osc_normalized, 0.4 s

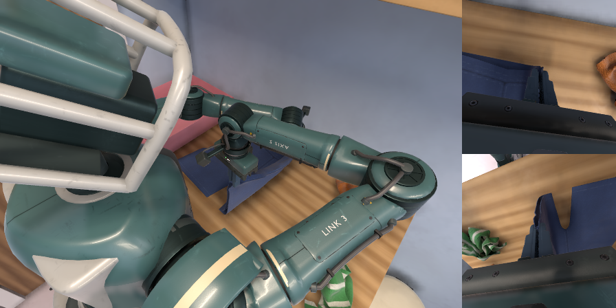R 308 -16 940, 1 0 -100, 7 100 0, 3. L 626 -29 850, 47 -2 -88, -7 -100 -2, 4. Base. Camera 2 -289 1475, 50 48 -72, 70 -71 2

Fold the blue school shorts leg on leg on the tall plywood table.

[0.005, 0.036, 0.022, -0.010, 0.002, 0.000, 1.00, 0.003, 0.015, 0.009, -0.012, 0.001, -0.001, 1.00, 0.000, 0.000, 0.000]
